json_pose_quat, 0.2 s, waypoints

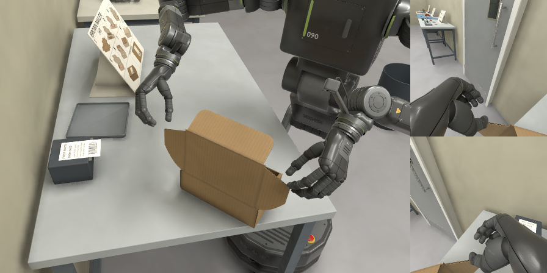R 564 -240 1036, 32 59 -74, 88 -48 0, 26, tips 15 27 124, 21 67 125, 4 67 126, -13 68 122, -27 70 109. L 554 120 1037, 35 -57 -74, -85 -52 0, 26, tips 15 -27 124, 21 -67 125, 4 -67 125, -13 -68 122, -28 -70 109. Base. Camera 1062 210 1551, -64 -40 -65, -56 83 4
{"right": {"position": [0.564, -0.240, 1.036], "rotation": [0.185, -0.802, -0.477, -0.307], "gripper": 0.026, "thumb": [0.015, 0.027, 0.124], "index": [0.021, 0.067, 0.125], "middle": [0.004, 0.067, 0.126], "ring": [-0.013, 0.068, 0.122], "little": [-0.027, 0.070, 0.109]}, "left": {"position": [0.554, 0.120, 1.037], "rotation": [0.176, 0.814, -0.458, 0.312], "gripper": 0.026, "thumb": [0.015, -0.027, 0.124], "index": [0.021, -0.067, 0.125], "middle": [0.004, -0.067, 0.125], "ring": [-0.013, -0.068, 0.122], "little": [-0.028, -0.070, 0.109]}, "base": [0.000, 0.000, 0.000]}

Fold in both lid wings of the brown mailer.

{"right": {"position": [0.560, -0.226, 1.018], "rotation": [0.182, -0.803, -0.477, -0.308], "gripper": 0.027, "thumb": [0.015, 0.027, 0.125], "index": [0.021, 0.067, 0.126], "ring": [-0.013, 0.067, 0.121]}, "left": {"position": [0.551, 0.106, 1.017], "rotation": [0.174, 0.811, -0.464, 0.310], "thumb": [0.015, -0.026, 0.124]}}
